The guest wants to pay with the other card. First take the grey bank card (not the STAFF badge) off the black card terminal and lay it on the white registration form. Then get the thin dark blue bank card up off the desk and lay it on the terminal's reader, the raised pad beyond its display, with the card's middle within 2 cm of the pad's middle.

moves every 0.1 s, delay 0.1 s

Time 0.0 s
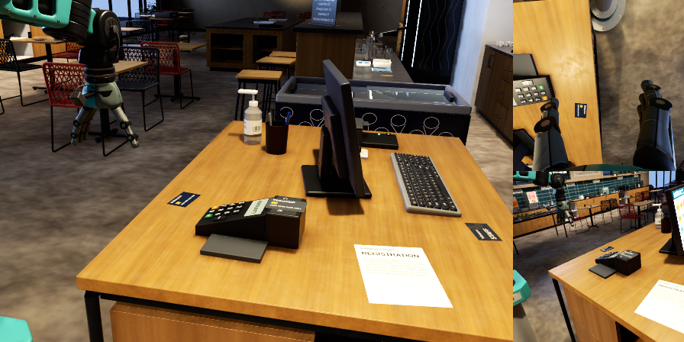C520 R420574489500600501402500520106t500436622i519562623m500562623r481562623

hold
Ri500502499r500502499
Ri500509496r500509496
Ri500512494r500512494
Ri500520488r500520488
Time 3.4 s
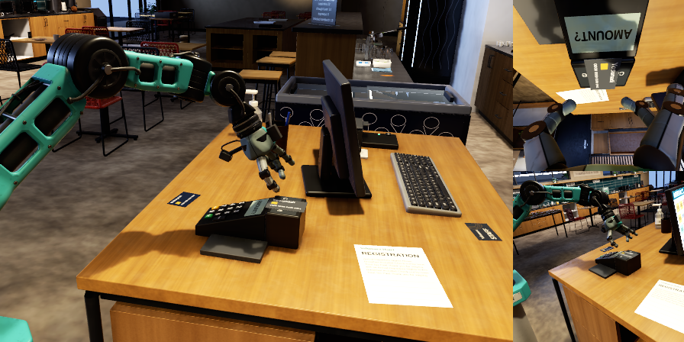C520 R514595484551585487523500597059t500462615i519586609m500536616r481586609

R505504500
hold
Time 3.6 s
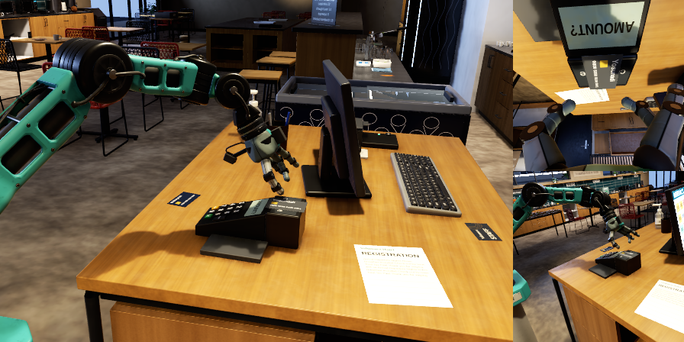C520 R515596483551585487524500597059t500462615i519586609m500536616r481586609

hold
R501501501
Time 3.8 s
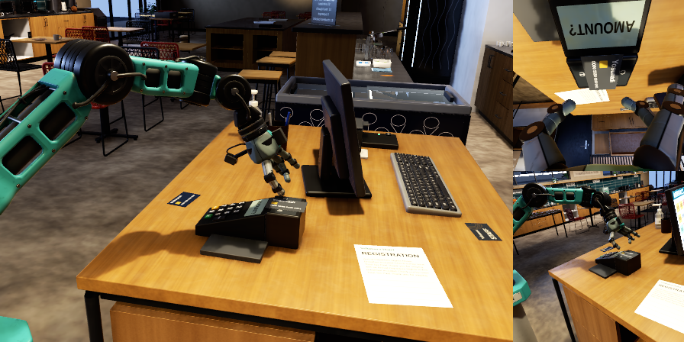C520 R515596483551585487524500597059t500462615i519586609m500536616r481586609

R505508502500501500500
R509517503499501500500
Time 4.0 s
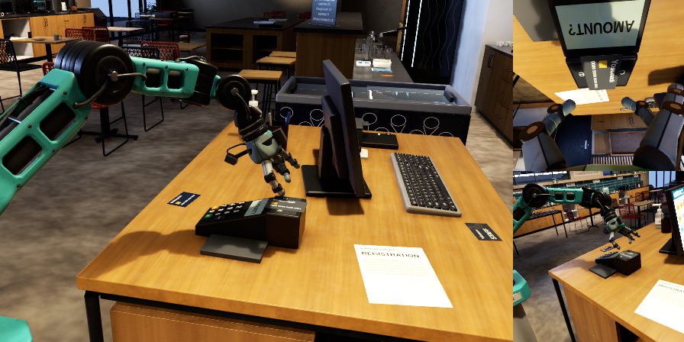C520 R515596484551585487524500597059t500462615i519586609m500536616r481586609

R509521502499501500500
R506520502
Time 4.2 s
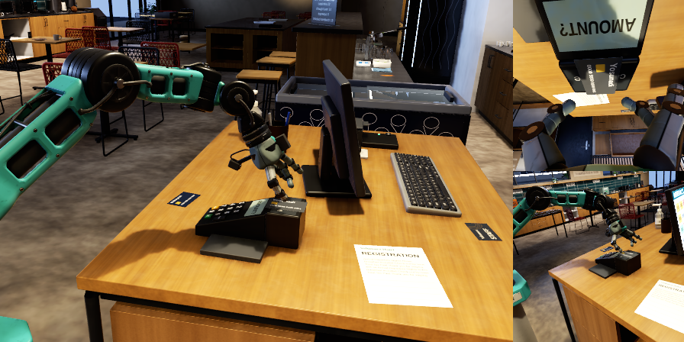C520 R518602484551585486525501597059t500462615i519586609m500536616r481586609

R503517501
R501514500
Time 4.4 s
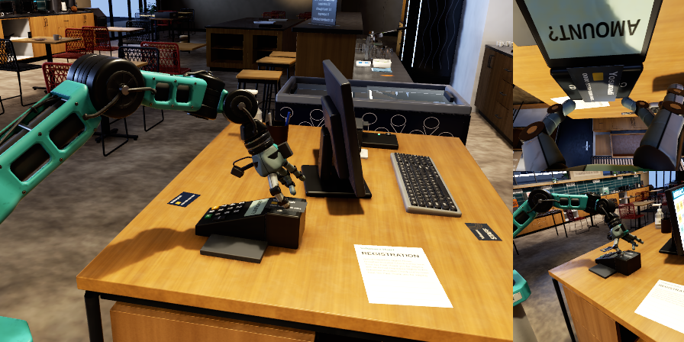C520 R519605485551585486525501597059t500462615i519586609m500536616r481586609

R500512499
R500514500
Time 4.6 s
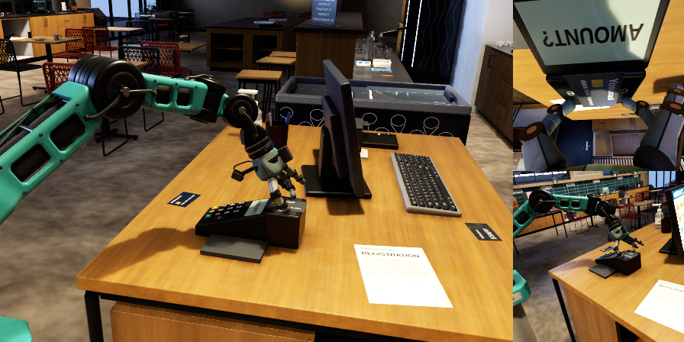C520 R519606485551585486525501597059t500462614i519586609m500537615r481586609

R500514500m500500501
Rt500500502m500500502
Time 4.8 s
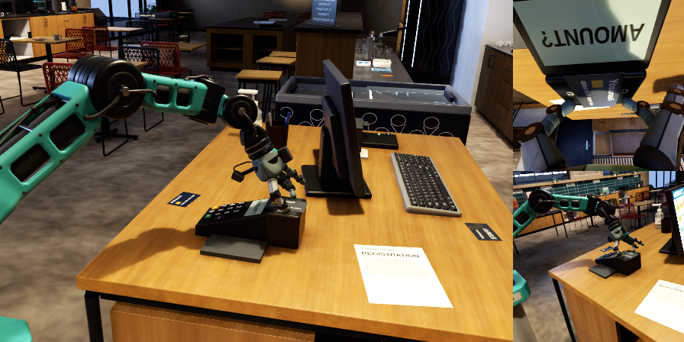C520 R519606485552584486525501597060t500462613i519586609m500536615r481586609

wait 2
Rt500505497m500496496
Rt500508495m500492495
Rt500512495m500488495
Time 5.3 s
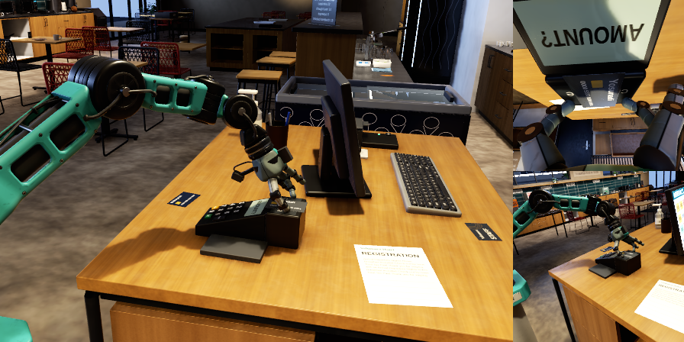C520 R519606484552584486525501597059t500462612i519586609m500536613r481586609

Rt500504501m500496500
Rt500507501i500496503m500491499r500496503
